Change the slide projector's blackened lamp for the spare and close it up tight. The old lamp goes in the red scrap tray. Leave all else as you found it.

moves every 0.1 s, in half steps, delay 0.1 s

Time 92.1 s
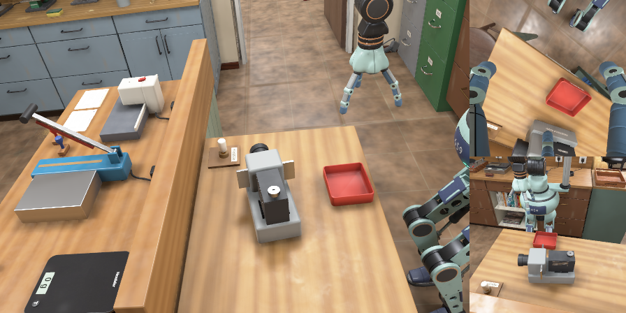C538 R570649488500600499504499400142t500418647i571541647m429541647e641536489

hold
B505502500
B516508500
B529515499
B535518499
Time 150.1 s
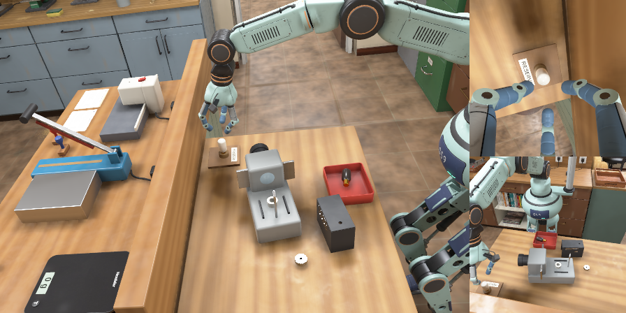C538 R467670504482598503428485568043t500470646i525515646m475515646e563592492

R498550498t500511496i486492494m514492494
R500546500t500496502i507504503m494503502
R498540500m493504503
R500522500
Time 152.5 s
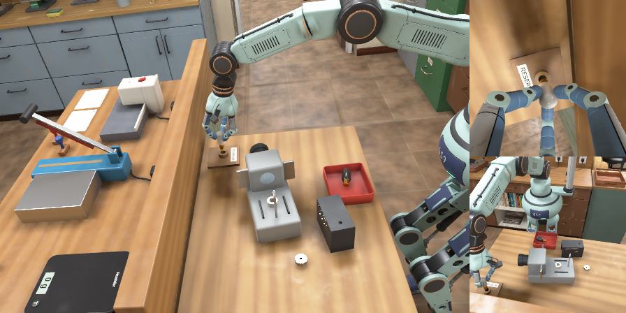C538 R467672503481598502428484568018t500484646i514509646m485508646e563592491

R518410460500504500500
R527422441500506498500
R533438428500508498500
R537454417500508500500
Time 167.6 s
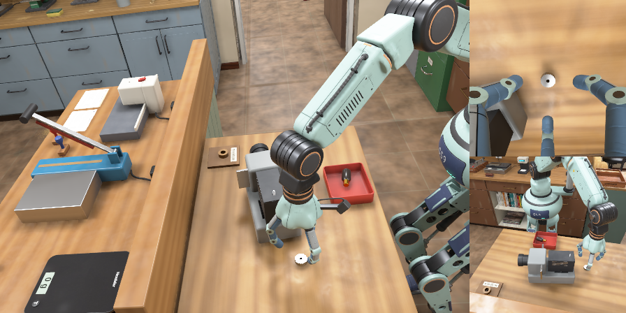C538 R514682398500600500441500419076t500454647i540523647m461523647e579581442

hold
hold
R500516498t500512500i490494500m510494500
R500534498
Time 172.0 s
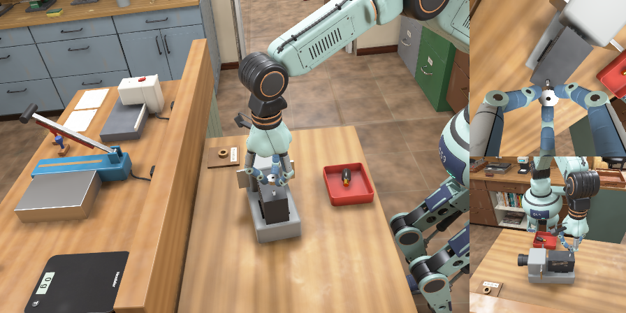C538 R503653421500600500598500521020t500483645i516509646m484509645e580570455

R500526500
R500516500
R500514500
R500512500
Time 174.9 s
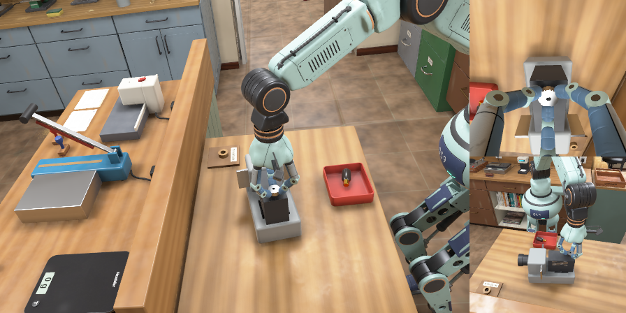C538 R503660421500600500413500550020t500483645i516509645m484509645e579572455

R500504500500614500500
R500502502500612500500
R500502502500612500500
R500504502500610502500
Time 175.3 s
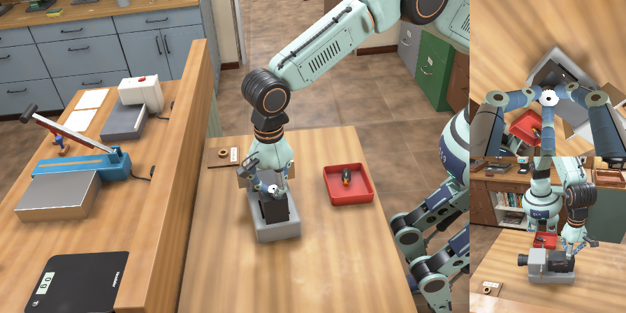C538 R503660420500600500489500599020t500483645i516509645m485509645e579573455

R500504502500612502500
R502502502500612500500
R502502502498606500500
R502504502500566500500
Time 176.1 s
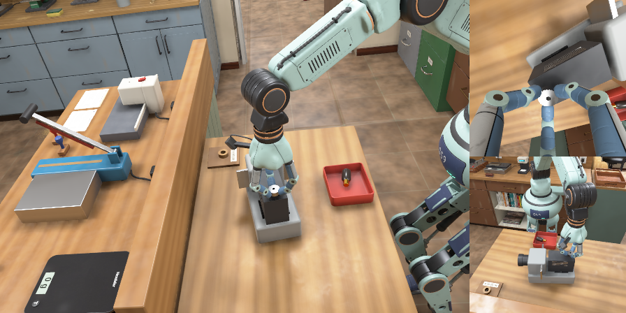C538 R503660421499600500579501561020t500482645i516509645m485509645e579572455

R502500502500496500500t500510496i485493492m512495494
R502498502500494500500t500503499i495497498m504498499
R502498502500486498500t500499500i501500500m499501500
R502500500502472498500t500497500i503502500m498502500
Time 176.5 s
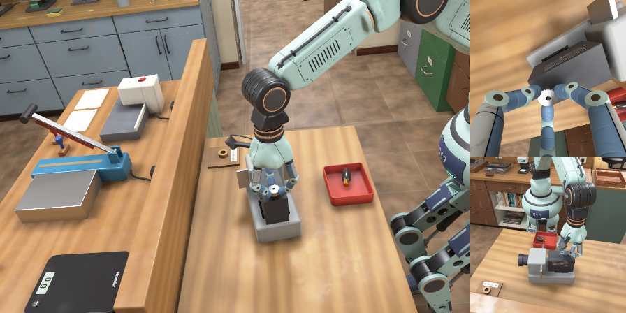C538 R503660421499600500578501563022t500481646i517509646m484509646e579572455

R500500500502438500500t500497500i503502500m497503500
R500500500500402500500
R500498500500384500500
R500500500500380500500t500498500i501501500m498501500
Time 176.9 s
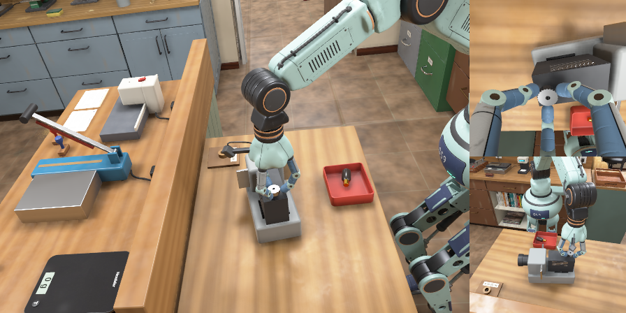C538 R503660421500600500534500594029t500478646i520511646m481511646e579572455

R500500500500382498500t500498500i502501500
R500500500502384498500t500498500i502502500
R500500500500380500500i501501501m499501501
R500500500500380500500i501501501m499501501
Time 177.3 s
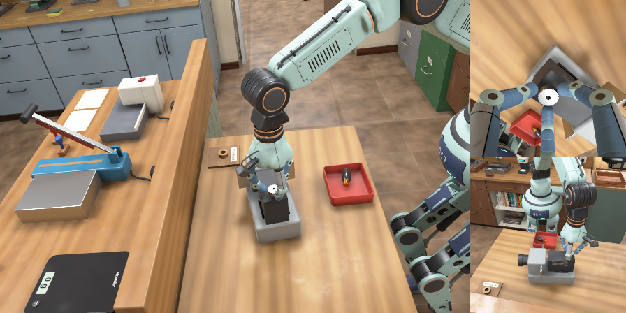C538 R503660421500600500449500586033t500476646i521512646m479512646e579572455

R500500502500382500500
R500500500500384498500t500499500
R500500500502380498500
R500500500502384500500
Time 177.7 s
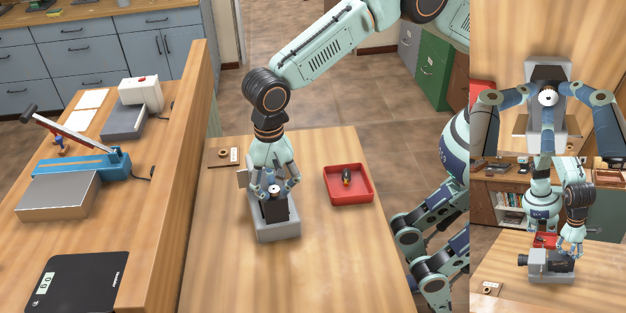C538 R503660421500600500403500525034t500475646i522512647m478513647e579572455

R500500500500382500500
R500500500500382498500
R500500500502382498500
R500500500502382500500
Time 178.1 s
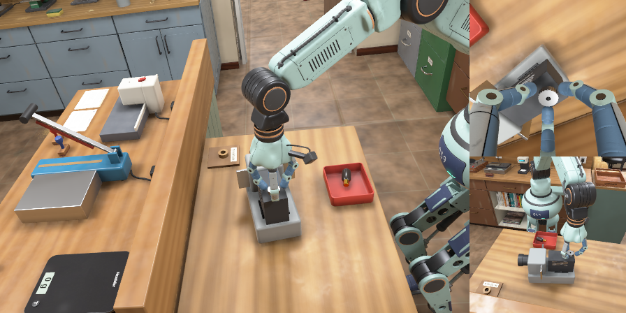C538 R503660421500600500425500433035t500475646i522512647m478513647e579572455

R500500500500380500500
R500500500500382498500
R500500500500382498500
R500500500500384500500
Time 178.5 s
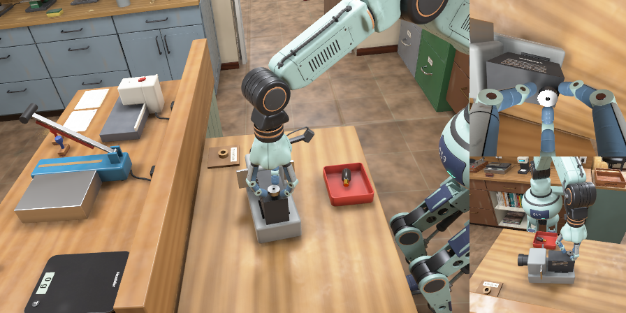C538 R503660421500600500494500400035t500475646i522512647m478513647e579572455

R500500500500382500500
R500500500502382500500
R500500500502382500500
R500500500500382500500
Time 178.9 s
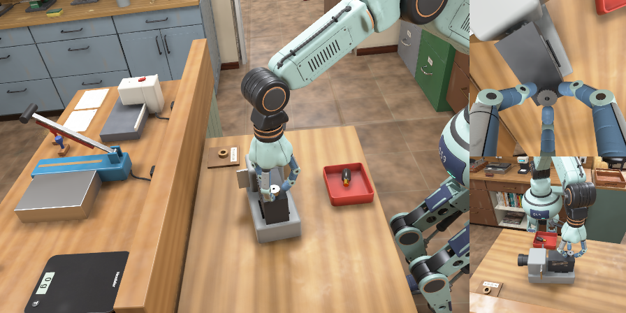C538 R503660421500600500580500440035t500475646i522512647m478513647e579572455

R500500500500382500500
R500500500502388500500
R500500500502430500500
R500500500500476500500
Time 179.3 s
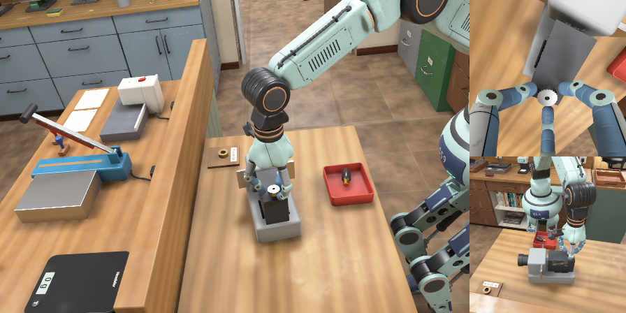C538 R503660421499600500599501511035t500475646i522512647m478513647e579572455

R500500500
hold
Rt500505500i495497500m505497500
Rt500511500i489494500m510494500
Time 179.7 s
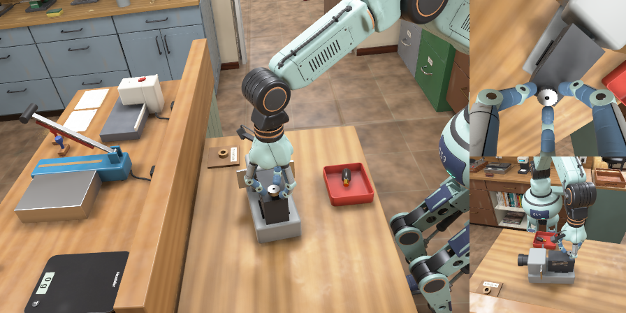C538 R503660421499600500598501521033t500476646i521512647m479512647e579572455

Rt500511500i489494500m510494500
Rt500501500i497499499m503498499
Rt500505496i491494494m509495494
Rt500512493i484490489m516491489
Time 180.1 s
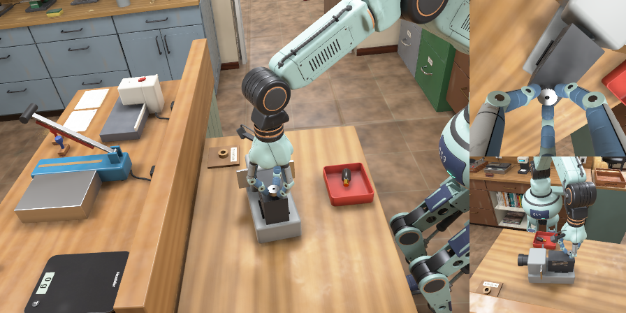C538 R503660421499600500598501521023t500480647i517510648m484510648e579572455

R500500500500508500500t500511495i487492492m513492492
R500498500500546500500t500510495m512493493
R500498500500588500500
R500498500500606500500
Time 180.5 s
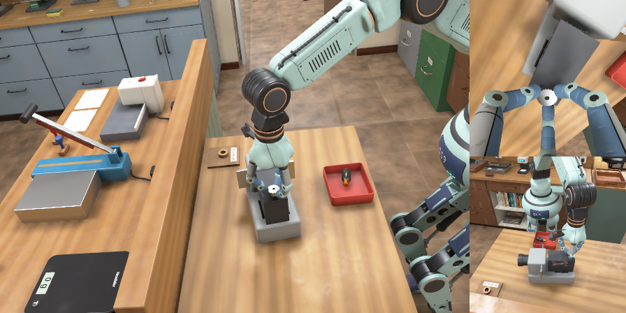C538 R503660421500600500599500488020t500481646i516509646m485509646e579572455

R500498500498612500500t500511495i486492492m513491492
R500498502498612502500t500513494i484490490m515489491
R500498502500612502500t500514493i482489489m516488489
R500498502500612500500
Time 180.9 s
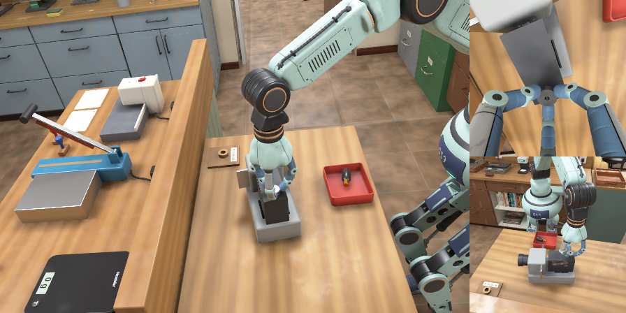C538 R503661421499600500558500419020t500481646i515509646m485509646e579572455

R500498502500614500500
R502498502500612500500
R502498502500612500500
R502498502498610500500
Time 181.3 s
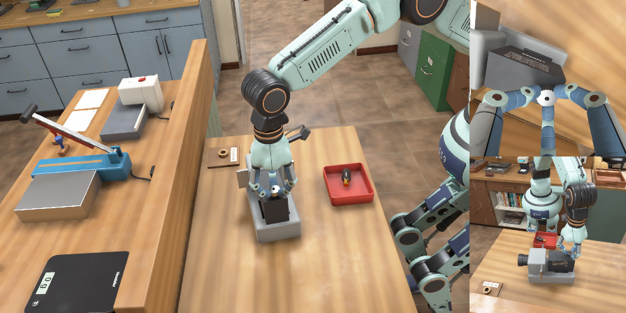C538 R503661421500600500479500402020t500482645i515509646m485509646e579572455

R502498502498612502500
R502498502500612502500
R502498500500612500500
R502498500500612500500
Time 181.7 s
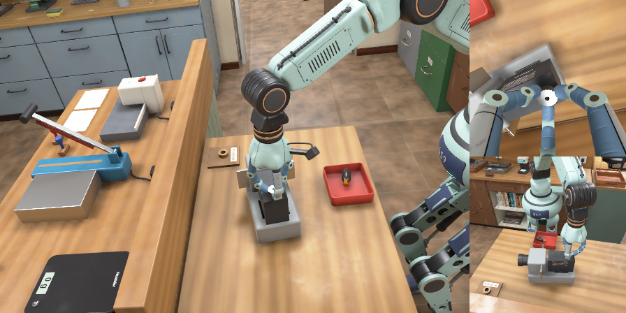C538 R502661421499600500419500442020t500482645i515509646m485509646e579572455

R502498500498612500500
R504498501498612500500
R504498501500612500500
R502498500500612500500
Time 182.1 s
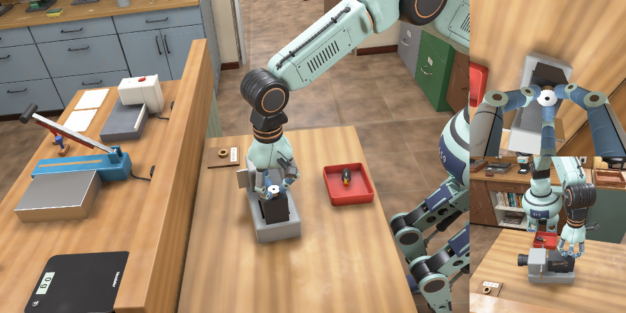C538 R502661421500600500402500520020t500482645i515509646m485510646e578572455

R502498500500612502500i483488489m516487490
R502498498500612502500
R502498498500612500500
R502498498498610500500
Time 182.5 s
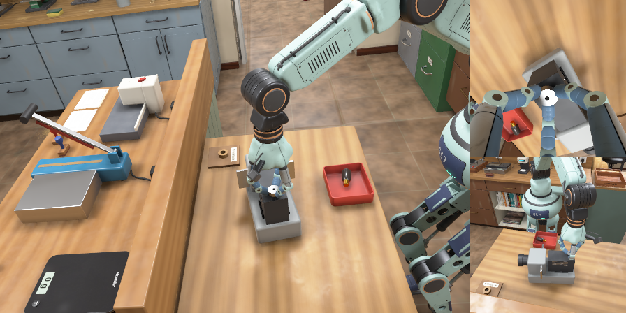C538 R503661421500600500450500587020t500482645i516509646m485509646e579572455

R502498498498610502500
R502498498500612502500
R500498498500612500500m515486490
R500498498500612500500
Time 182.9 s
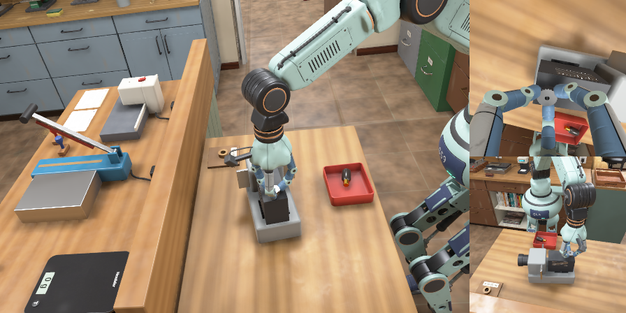C538 R503661421500600500530500595020t500481645i516508646m486509646e579572455

R500498498500604500500
R500498498500564502500
R500498498500522502500
hold
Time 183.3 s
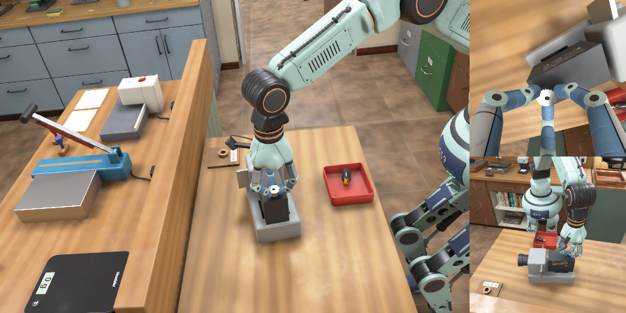C538 R503661421500600500579500561020t500481645i516508646m485509646e579572455

hold
R498498500500498500500t500511495i487491492m511490493
R498498500500494500500t500504499i495497498m504496498
R500498500500486500500t500499500i501500500m499500500
R500498498500474500500t500497500i503501500m498501500
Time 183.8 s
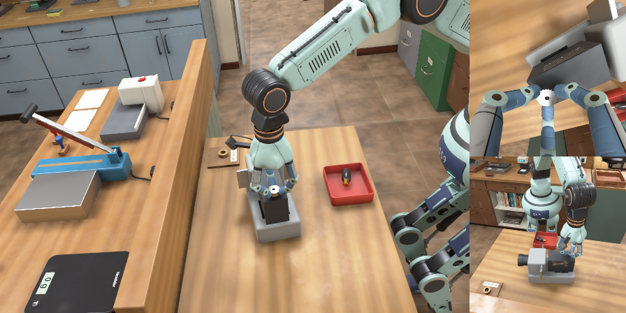C538 R503661421500600500577500563022t500481646i516509646m485509646e579572455

R500500498500438500500t500496500i504501500m497502500
R500500500500402498500
R500500500500384498500t500499500
R500500500500384500500i502502500m497502500
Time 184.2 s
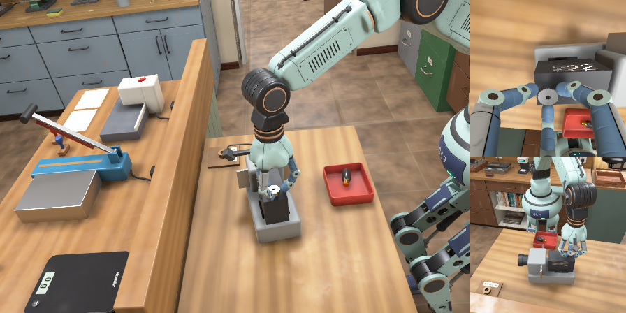C538 R503660421500600500524500597029t500477646i520510647m481511646e579572455

R500500500500380500500t500499500
R500500502502382500500m497501500
R500500500502382500500
R500500500500384498500t500499500
